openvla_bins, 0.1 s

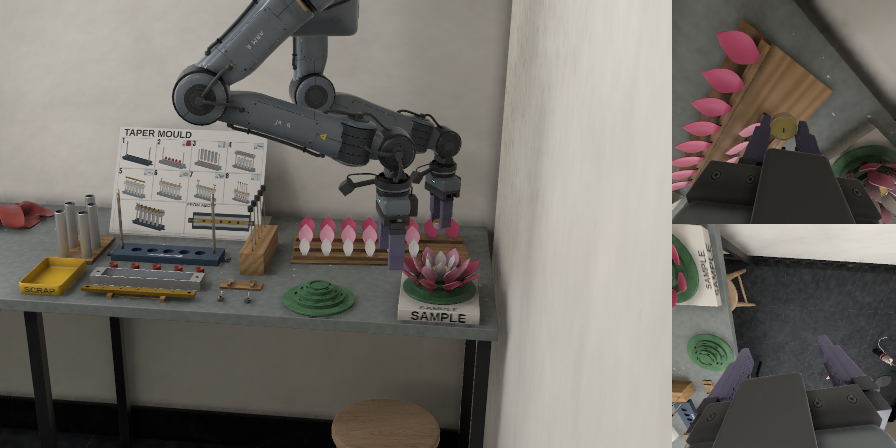R 106 56 1703, -1 93 36, 12 35 -93, 94. L 268 -10 2272, 0 93 36, 40 33 -85, 37. Base. Camera 898, 1 -93 -36

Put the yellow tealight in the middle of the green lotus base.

128 128 128 128 128 128 255 116 133 115 129 129 130 83 128 128 128
